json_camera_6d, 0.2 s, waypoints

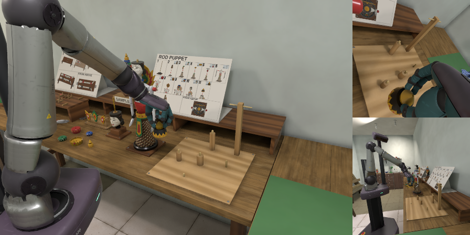R -63 25 912, 4 90 42, 99 -11 13, 24, tips 15 26 124, 24 66 125, 6 65 125, -10 42 56, -22 42 51. Base. Camera 592, -4 -91 -42
{"arm": {"position": [-0.063, 0.025, 0.912], "rotation": [-0.166, -0.413, 0.896, 0.985, -0.110, 0.132], "gripper": 0.024, "thumb": [0.015, 0.026, 0.124], "index": [0.024, 0.066, 0.125], "middle": [0.006, 0.065, 0.125], "ring": [-0.010, 0.042, 0.056], "little": [-0.022, 0.042, 0.051]}, "base": [0.000, 0.000, 0.000]}

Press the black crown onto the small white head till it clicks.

{"arm": {"position": [-0.070, -0.039, 0.903], "rotation": [-0.159, -0.405, 0.900, 0.987, -0.095, 0.132], "gripper": 0.011, "thumb": [0.017, 0.046, 0.118], "index": [0.022, 0.056, 0.122], "middle": [0.006, 0.057, 0.122], "ring": [-0.010, 0.043, 0.056], "little": [-0.021, 0.041, 0.053]}, "base": [0.000, 0.000, 0.000]}
